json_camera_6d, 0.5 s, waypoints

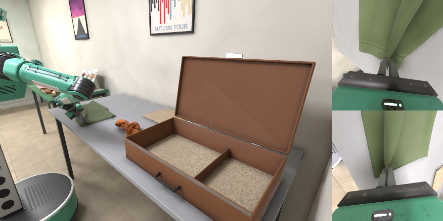R -592 72 1287, 36 69 63, 61 -68 40, 4. L -815 -61 1655, 42 63 66, -57 74 -34, 8. Base. Camera 1345, -1 -94 -35
{"right": {"position": [-0.592, 0.072, 1.287], "rotation": [-0.711, -0.240, 0.661, 0.607, -0.684, 0.405], "gripper": 0.004}, "left": {"position": [-0.815, -0.061, 1.655], "rotation": [0.704, 0.236, -0.670, -0.575, 0.743, -0.343], "gripper": 0.008}, "base": [0.000, 0.000, 0.000]}

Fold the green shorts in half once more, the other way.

{"right": {"position": [-0.592, 0.072, 1.286], "rotation": [-0.711, -0.238, 0.661, 0.609, -0.679, 0.410], "gripper": 0.016}, "left": {"position": [-0.815, -0.061, 1.655], "rotation": [0.706, 0.234, -0.669, -0.579, 0.734, -0.354], "gripper": 0.023}, "base": [0.000, 0.000, 0.000]}
